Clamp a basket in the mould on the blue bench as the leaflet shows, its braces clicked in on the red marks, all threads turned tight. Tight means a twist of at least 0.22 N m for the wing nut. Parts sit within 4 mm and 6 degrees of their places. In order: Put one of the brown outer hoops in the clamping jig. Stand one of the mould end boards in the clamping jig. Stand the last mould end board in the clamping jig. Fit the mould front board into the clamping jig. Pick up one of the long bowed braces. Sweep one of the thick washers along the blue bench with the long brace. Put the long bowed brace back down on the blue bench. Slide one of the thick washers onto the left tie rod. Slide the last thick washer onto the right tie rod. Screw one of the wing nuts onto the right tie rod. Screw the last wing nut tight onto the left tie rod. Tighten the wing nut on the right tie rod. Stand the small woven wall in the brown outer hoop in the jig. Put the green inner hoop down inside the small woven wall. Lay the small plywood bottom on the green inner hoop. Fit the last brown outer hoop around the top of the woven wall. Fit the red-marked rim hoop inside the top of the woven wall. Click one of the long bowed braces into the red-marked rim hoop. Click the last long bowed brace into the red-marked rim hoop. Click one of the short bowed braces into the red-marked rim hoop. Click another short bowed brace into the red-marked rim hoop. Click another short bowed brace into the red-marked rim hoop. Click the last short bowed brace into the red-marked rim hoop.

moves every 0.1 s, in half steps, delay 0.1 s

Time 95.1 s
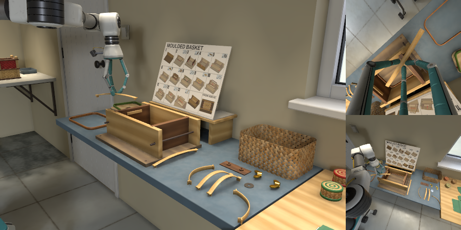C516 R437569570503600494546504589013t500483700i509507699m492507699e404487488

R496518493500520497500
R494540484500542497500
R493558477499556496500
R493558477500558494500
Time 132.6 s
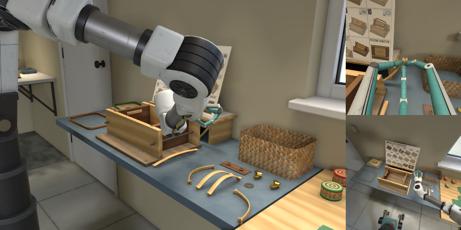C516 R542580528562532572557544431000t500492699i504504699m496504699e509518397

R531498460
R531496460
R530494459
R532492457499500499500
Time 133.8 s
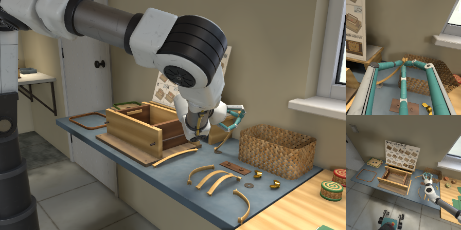C516 R559577508564533569560535428000t500492699i504504699m496504699e507509380

hold
R502474493
R509448486
R518420475
R524404467
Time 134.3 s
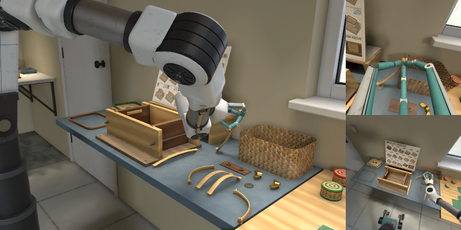C516 R559574507564533569560534428000t500492699i504504699m496504699e507507378

R527398462
R530396459
R530398459
R526404463503500503500
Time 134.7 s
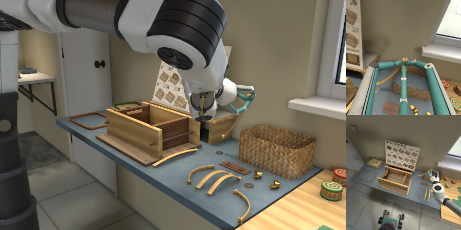C516 R564560502564533569560534428000t500492699i504504699m496504699e504499369

R505434473509504522500
R485464484515510540500
R468486494519516553500
R462492500520520557500
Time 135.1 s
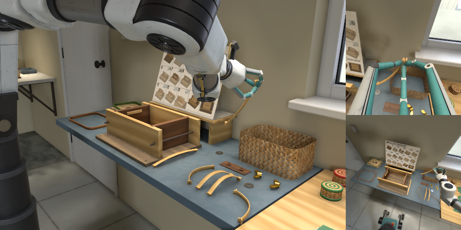C516 R567546496562537569554543428000t500492699i504504699m496504699e501493362

R459494500519522559500
R457494501517524560500
R457496501516526559500
R456498502514526560500
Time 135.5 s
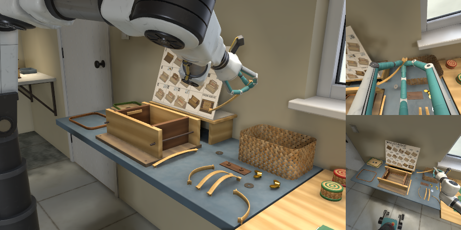C516 R560547495556549567526566430000t500492699i504504699m496504699e500491360

R453506499513528559500
R453510497513530559500
R455518492512534557500
R457524488509534557500
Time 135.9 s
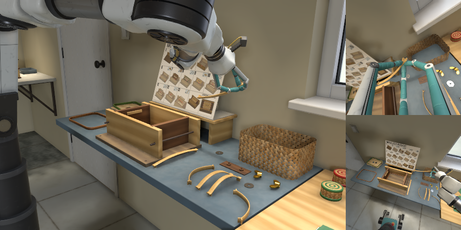C516 R553548495547562563490575435000t500492699i504504699m496504699e501490361

R458532484508536556500
R458538481506536554500
R460548477503540554500
R459558476502540552500e504494502
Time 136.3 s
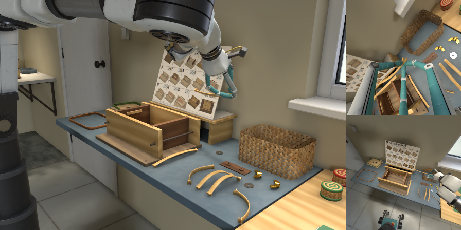C516 R545554492537572558453569445000t500492699i504504699m496504699e501490361

R460568474502542552500
R460576474501544551500
R459586476499544550500
R456596481495544548500
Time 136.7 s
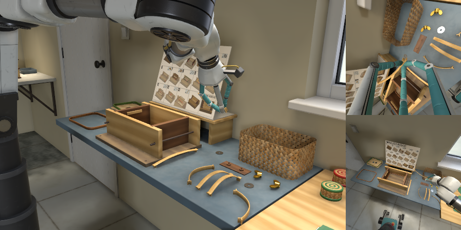C516 R538566488526581552422550462000t500492699i504504699m496504699e501490362

R452606489494546546500
R446614498492546545500
R443618509493544542500
R440618520491542538500
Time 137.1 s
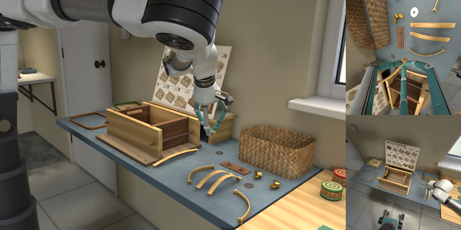C516 R531582485517588545406527481000t500492699i504504699m496504699e504493367

R436614531492538532500
R438608536492534527500
R455586528495524518500e515540557
R474562516
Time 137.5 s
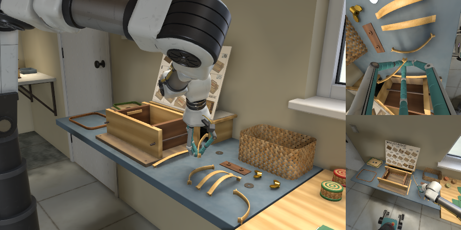C516 R519605489506593537400503507000t500492699i504504699m496504699e508501378

R490538504
R494526500500500500500
R499516499
R497510500
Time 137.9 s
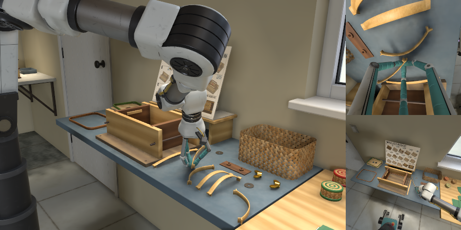C516 R516615490504593535401499513000t500492699i504504699m496504699e509505383

R497504500
hold
hold
hold
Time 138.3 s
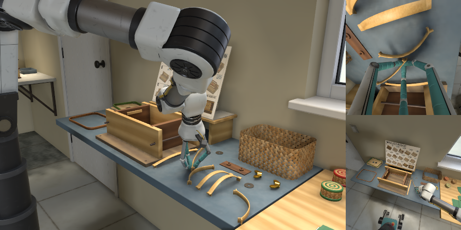C516 R516616490504594535401499512000t500492699i504504699m496504699e509506384

hold
hold
R500498500
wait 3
Rt500510497i489493495m511493495
Rt500503499i496498499m504498499
Rt500499500i501500500m499500500
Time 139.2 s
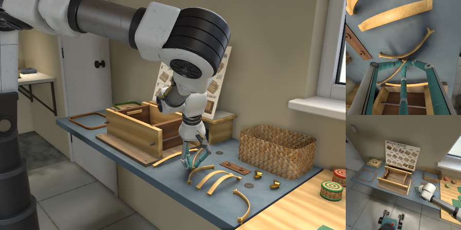C516 R517616490504594535401499512000t500492699i504504699m496504699e509506384

Rt500499500i501500500m499501500
Rt500498500i502501500m498501500
Rt500498500i502501500
Rt500495500i507503500m494503500
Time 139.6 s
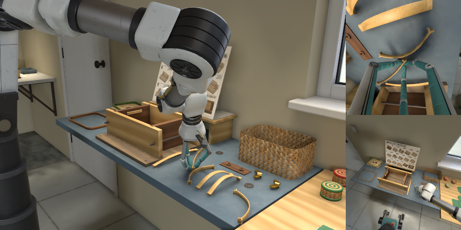C516 R517616490504593535401499512005t500489699i506505700m494505699e509506384

Rt500493500i511505500m492503500
Rt500496500i511505500
Ri510504501
Ri509503501
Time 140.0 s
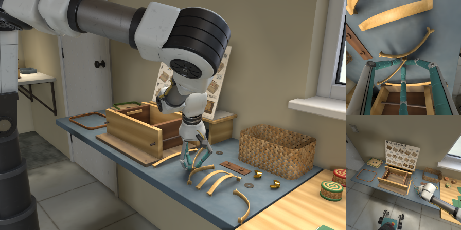C516 R517616491504593535401499512019t500483699i512508698m486508700e509506384

Ri508503502
Ri508503502
R497500497
Ri507502503
Ri507502503
hold
R496488498i507502503
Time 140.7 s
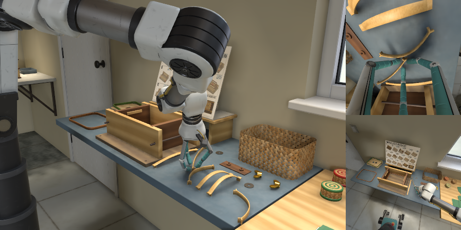C516 R517616490504593535401499512021t500483699i515509698m485508700e509506383

R496464498
R496444496i506501503
R496436490i498499500
R495448488i494498498
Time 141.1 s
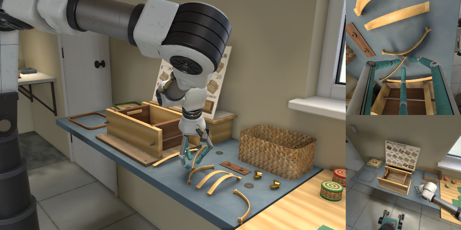C516 R516610490504593535401499512026t500483699i522511702m485508700e509504382

R496468490
hold
hold
hold
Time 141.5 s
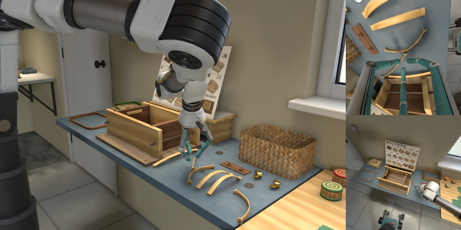C516 R516605488504593535401499512022t500483699i516509700m485508700e508501379

Rt500499500m499501500
Rt500488503i509505503m490506503
Rt500463506i531518506m468518506
Rt500440503i553531503m447531503
Rt500438497i555532497m445532497
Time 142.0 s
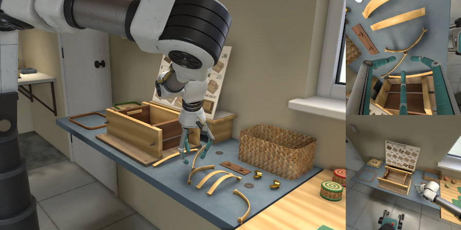C516 R516605488504593535401499512071t500457705i536521705m464521705e508501379

Rt500459494i537522494m463522494
hold
Ri505503498
hold
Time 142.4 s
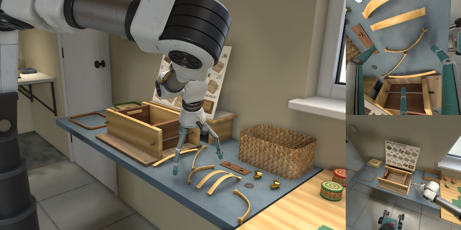C516 R516605488504593535401499512175t500404700i583548700m417548700e508501379

R499498501500502500500t500503500i498498500m502499500
R510498507498508504500t500508500i493496500m507496500
R519500512497516506500t500512500i490494500m509494500
R528498518495524510500t500511500i491495499m508495499
R529496520495526510500t500511500i491495499m508495499
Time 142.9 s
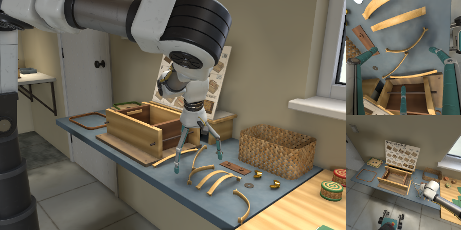C516 R518605489503594535401498516162t500412700i576544700m424544700e509501380

R529492520495528510500t500511500i491495500m509495500
R529492520494528508500t500511500i489494500m510494500
R526490520494528508500t500511500i489494500m510494500
R526488520494528508500t500511500i490494500m509494500
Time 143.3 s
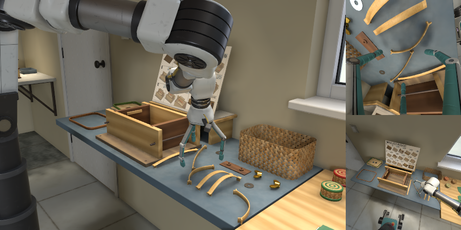C516 R523605492503595531406492532135t500427700i564537700m435537700e510502385

R525486521494526508500t500511500i490494500m510494500
R523486519494528508500t500511500i489494500m510494500e509496530
R523486522494528508500t500511500i490494500m510495500e510492534
R520486522495528507500t500511500i490494500m510494500
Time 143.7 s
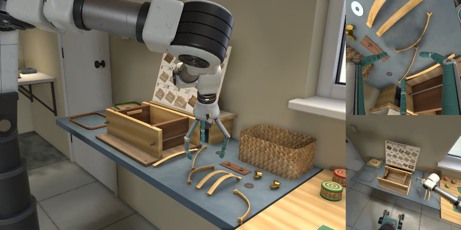C516 R528603495503596527412489547105t500442700i550529699m448530700e512502390

R520486522495528507500t500512500i490494500m510494500
R519488523495528507500t500512492i490494492m510494497
R519486523494528508500t500512481i490494482m510494486
R516488526493528507500t500512469i490494471m510494476
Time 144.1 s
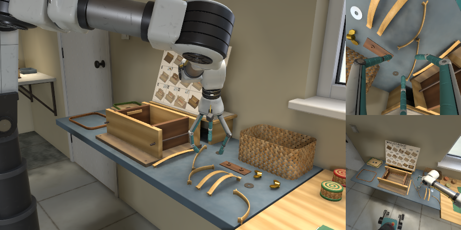C516 R532602499503597524422487561074t500458698i537521698m461522699e513501396

R516488526494528505500t500511477i491495477m510494473
R513490526494528505500t500502494i500500496m506497489
R515492525494528505500t500507497i491495496m510495496
R514492528494528505500t500500498i500500497m500501496
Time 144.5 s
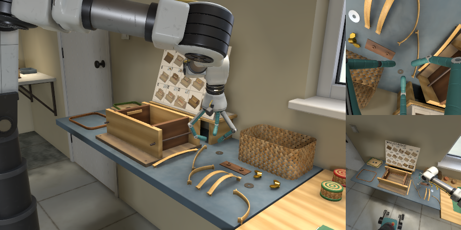C516 R535600503502598520434486574045t500471669i525515671m475514671e514502403

R514494528494528505500t500502496i498499494m500500494
R514494528494528505500t500499499i502501498m498501496
R515494525496530504500t500501500
R515496525496530504500
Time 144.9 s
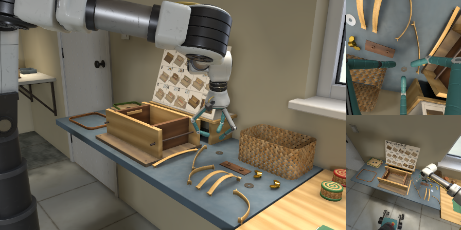C516 R538600508501599516448487584041t500473667i523514667m477514667e515502410

R513498526494528503500
R513498526493528504500
R514500528493528504500
R515500525494530503500
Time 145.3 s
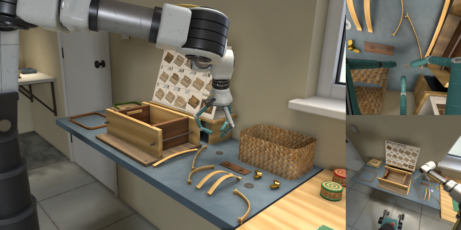C516 R541600512501599513464489592040t500474667i523513667m477513667e515503417

R515502522494528503500
R513502520494528503500e494504544
R515504522494528503500e492500545
R513506520494530503500
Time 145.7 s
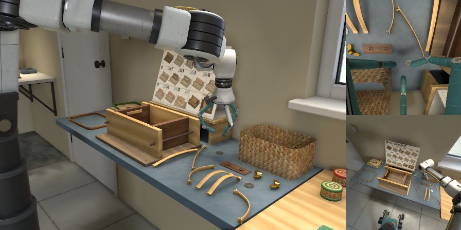C516 R544600516501600509480492598040t500474667i523513667m477513667e514504425

R512508519494530503500
R511510517493528501500
R509512516494528500500
R506514519494528500500
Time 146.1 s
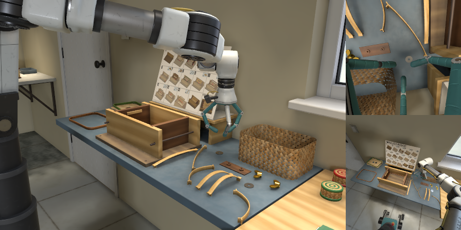C516 R547602519500600505498495600040t500474667i523513667m477513667e512505433

R504518516494530500500
R501520516494528500500
R494524514496522501500
R492526512497514500500
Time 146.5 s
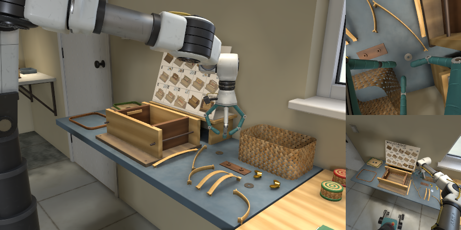C516 R548606522500600501515499599040t500474667i523513667m477513667e510507440

R488528514
R487530512499504499500
R485530514
R485532511
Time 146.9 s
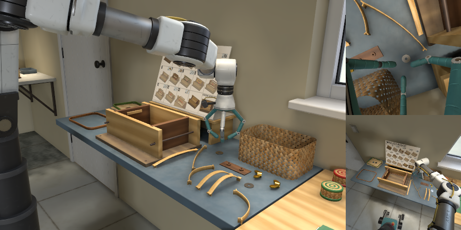C516 R547611524500600500521500598040t500474667i523513667m477513667e508510444

R487530512
R488528511
R490520507
hold
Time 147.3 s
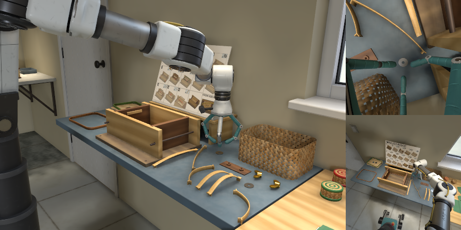C516 R545617526500600500522500598040t500474667i523513667m477513667e505513448

hold
hold
R497512494
R498528491e491512505
